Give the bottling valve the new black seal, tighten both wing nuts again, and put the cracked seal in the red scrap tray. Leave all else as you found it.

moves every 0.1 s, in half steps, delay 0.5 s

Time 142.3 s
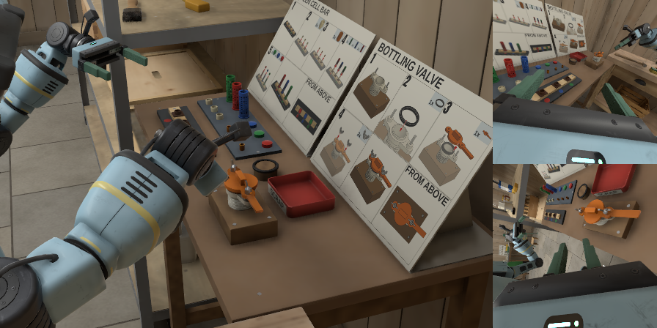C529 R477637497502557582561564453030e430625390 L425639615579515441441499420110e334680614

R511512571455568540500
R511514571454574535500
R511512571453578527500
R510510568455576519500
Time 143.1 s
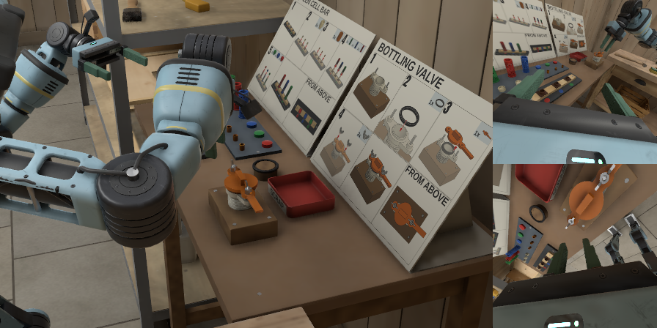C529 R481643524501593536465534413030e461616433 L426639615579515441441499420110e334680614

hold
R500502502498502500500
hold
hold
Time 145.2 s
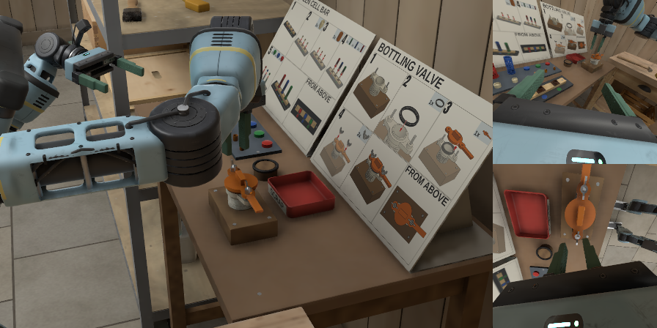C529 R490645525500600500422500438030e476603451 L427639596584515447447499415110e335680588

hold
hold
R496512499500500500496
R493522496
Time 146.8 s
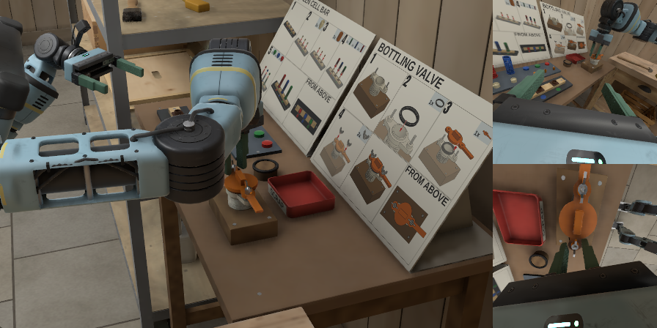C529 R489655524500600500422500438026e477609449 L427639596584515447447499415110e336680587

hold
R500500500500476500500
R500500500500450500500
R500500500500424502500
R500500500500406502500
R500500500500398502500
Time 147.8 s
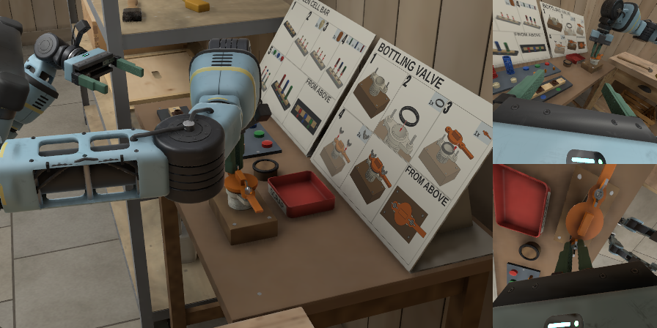C529 R489655524500600500448500415012e477608449 L427639596584515447447499415110e335680587

R500500500500488500500
hold
hold
R500500500500500500514
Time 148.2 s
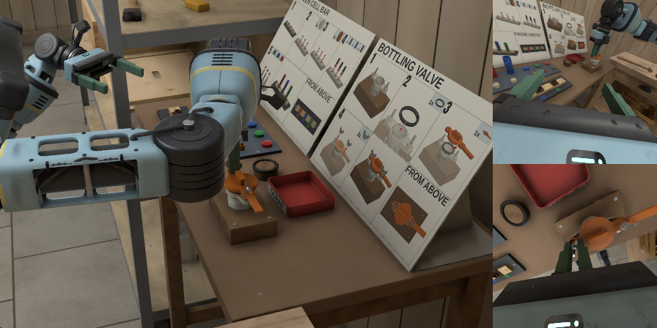C529 R489655524500600500511500401012e477608448 L427639596584515447447499415110e335680587

R500500500500500500509
hold
hold
R500498500
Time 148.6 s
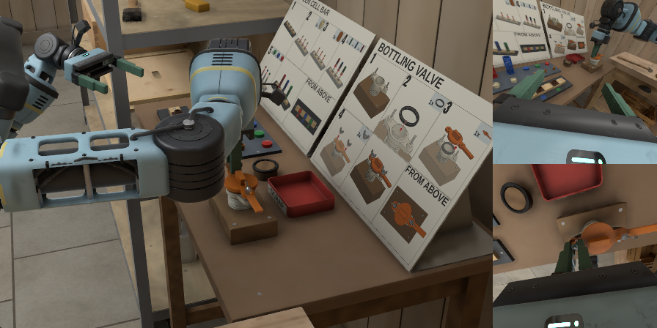C529 R489655524500600500533500405012e477608448 L427639596584515447447499415110e335680587

R500484502
R501470506500500500509
R501474521
R502486535
R502496544
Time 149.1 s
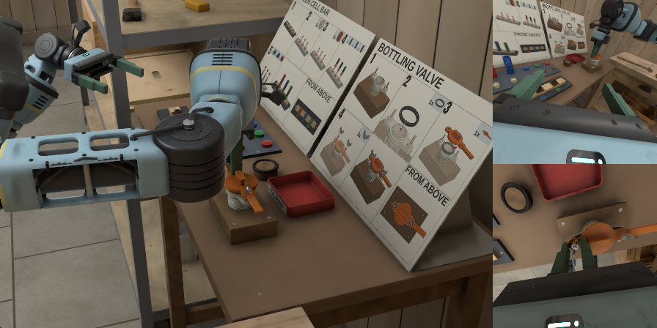C529 R489655524500600500533500406021e477608448 L427639596584515448447499415110e335680587

R503504540
R501512523
R497516505
R475512492
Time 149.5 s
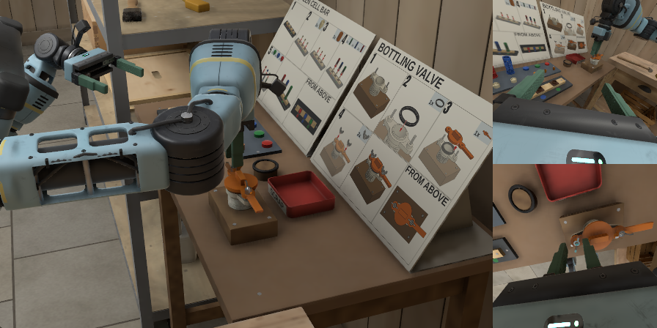C529 R489650526500600500533500405030e477606451 L427639596584515448447499415110e336680587

R457506484
R464500471
R482498463
R507500463
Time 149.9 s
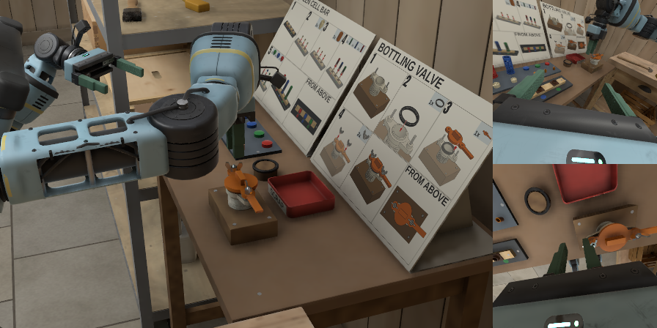C529 R489651534500600500533500406030e475605459 L427639596584515448447499415110e335680587

R526500469
R544500488
R553498510
R545498529
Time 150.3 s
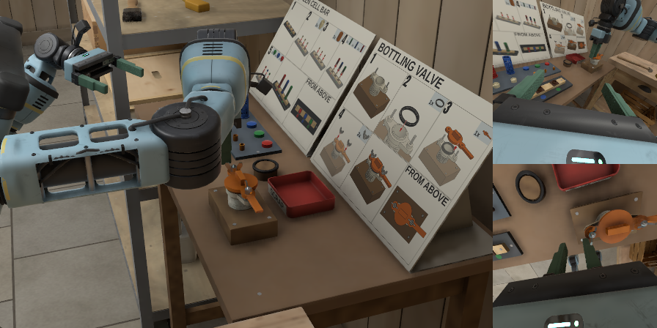C529 R483652531500600500533500406029e476607454 L427639596584515447447499415110e335680587

R520500538
R491500537
R472498530
R456498512
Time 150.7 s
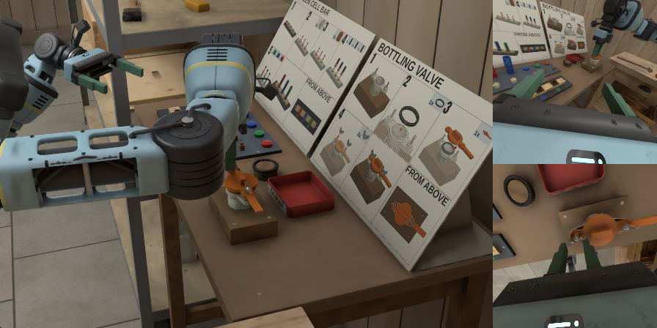C529 R487652525500600500533500406030e477607449 L427639596584515447447499415110e335680587

R447500492
R457502472
R478500462
R507498463
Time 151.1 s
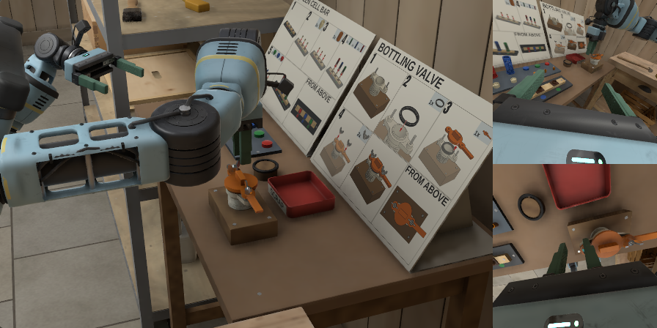C529 R492652531500600500533500405030e475606457 L427639596584515448447499415110e336680587

R528500470
R546500488
R553500508
R543500527
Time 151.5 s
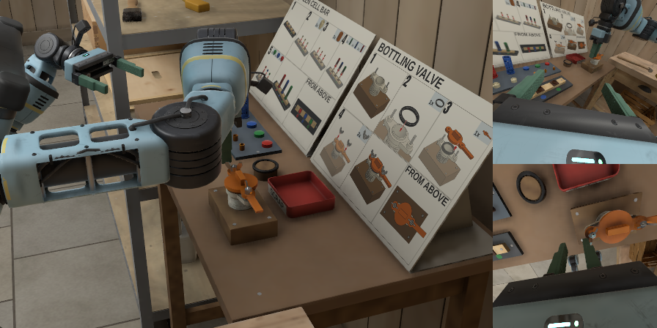C529 R483652531500600500533500406030e476607454 L427639596584515447447499415110e335680587

R519500539
R493498539
R472498530
R456498510
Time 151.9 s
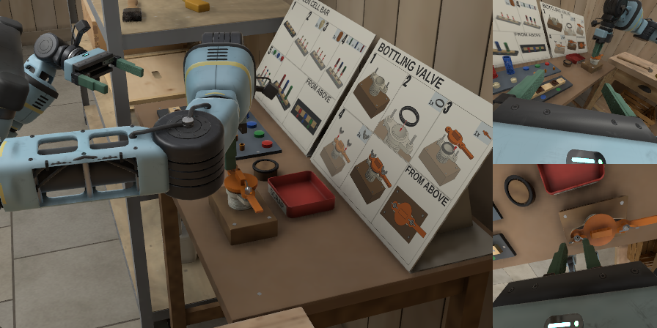C529 R486652525500600501533501406029e477607449 L427639596584515447447499415110e335680587

R447500490
R460500470
R480500462
R507500463
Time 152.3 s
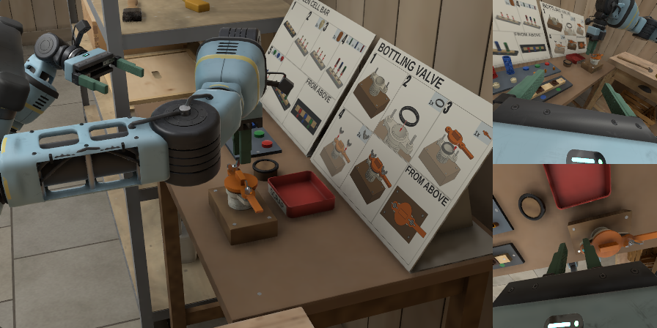C529 R492652532500600500533500405030e475606457 L427639596584515448447499415110e336680587

R526500469
R546500488498502501500
R555500509
R543500527
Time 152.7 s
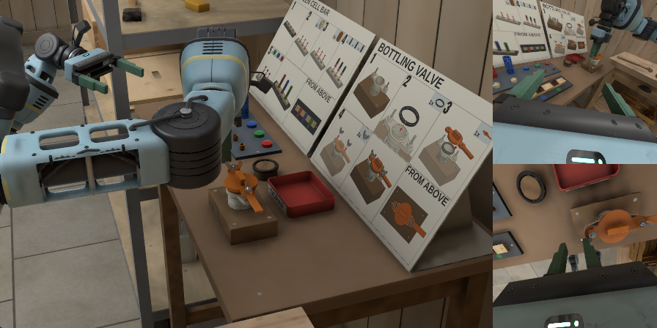C529 R483652531500600500533500406030e476607454 L427639596584515447447499415110e335680587

R520500538
R493498537
R472498530
R454500512
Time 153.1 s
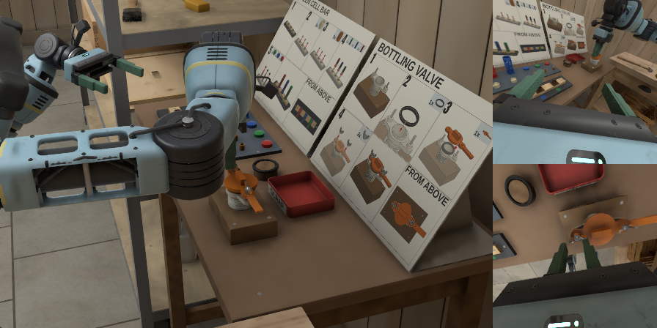C529 R487652525500600500533501405030e477607449 L427639596584515447447499415110e335680587

R447500492
R460500470
R479500460
R507500463
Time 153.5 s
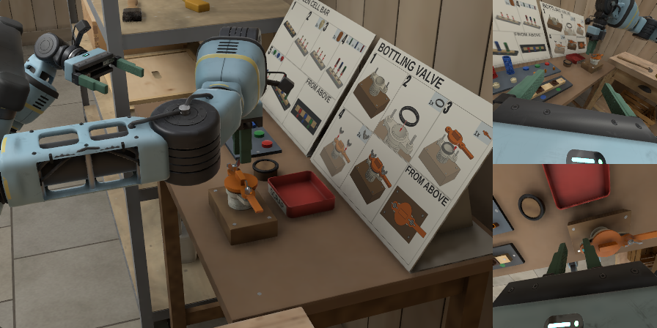C529 R492652532499600499532500405030e475606457 L427639596584515448447499415110e336680587

R525500471
R532500485
R531500497500500500494
R523504499
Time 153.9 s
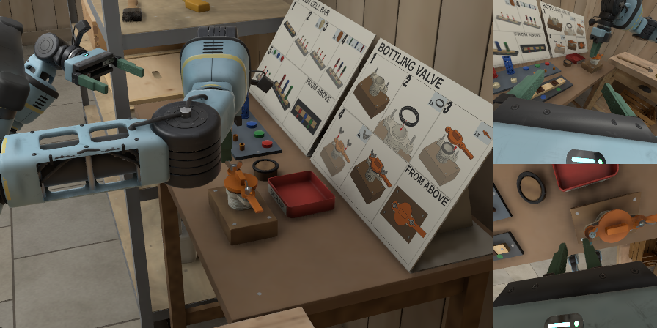C529 R483651531500600500533500405030e476607454 L427639596584515447447499415110e335680587

R511510496
R503514497
R499512498
hold
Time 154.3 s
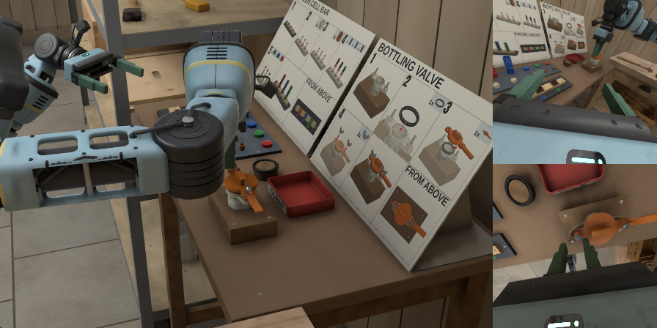C529 R486651525500600500532500405030e477607449 L427639596584515447447499415110e335680587

R500502500
hold
R500500500500500500477
hold
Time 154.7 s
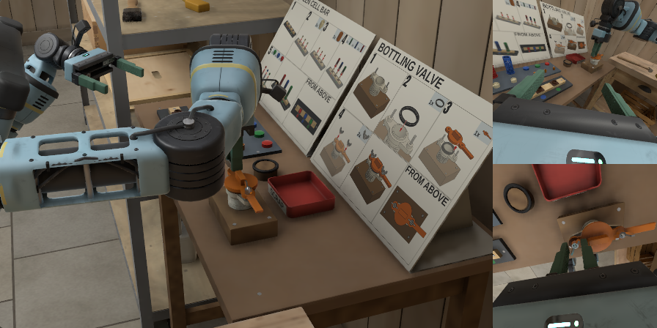C529 R489653524500600500532500405023e477608449 L427639596584515447447499415110e336680587

R500500500
hold
hold
hold
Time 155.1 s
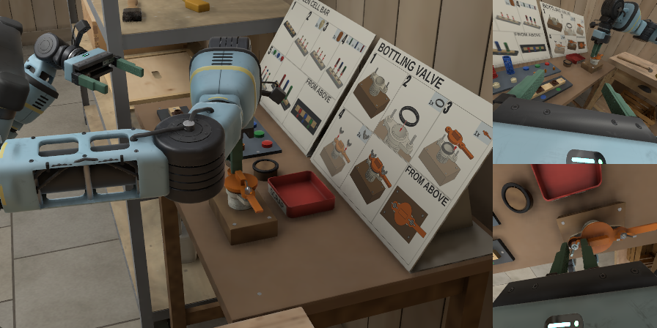C529 R489654524500600500532500405023e477608448 L427639596584515447447499415110e335680587

R500500500500478500500
R500500500498452500500
R500500500498428501500
R500500500500412502500
R500500500500406502500
R500500500500404502500
